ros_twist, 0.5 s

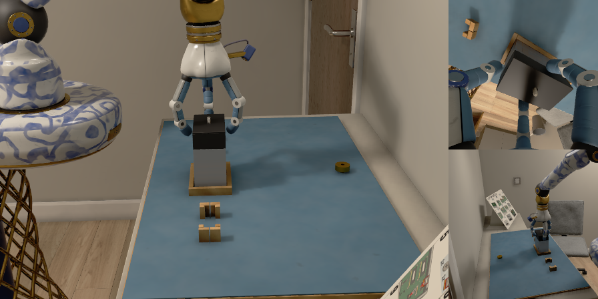R 469 -63 120, 2 -1 -100, 29 -96 1, 70, tips 0 -41 146, 38 22 146, -38 22 146. Camera 777 -1006 471, -26 89 -38, 96 28 -2

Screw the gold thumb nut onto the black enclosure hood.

twist: {linear: {x: 0.000, y: 0.000, z: 0.013}, angular: {x: 0.00, y: 0.00, z: 0.00}}
gripper: {position: 0.084}
thumb: {thumb_x: 0.000, thumb_y: -0.006, thumb_z: 0.000}
index: {index_x: 0.000, index_y: 0.001, index_z: 0.000}
middle: {middle_x: -0.004, middle_y: 0.002, middle_z: 0.000}
